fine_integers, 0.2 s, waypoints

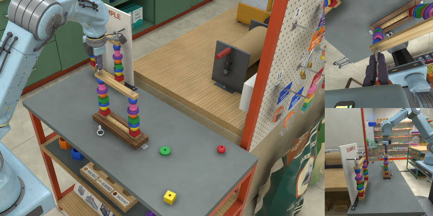R 559 104 269, 0 0 -100, -25 -97 0, 6. Camera -66 -765 963, 57 51 -65, 68 -73 2
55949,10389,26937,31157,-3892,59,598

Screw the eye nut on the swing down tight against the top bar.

55764,10514,26937,29475,-10798,52,0
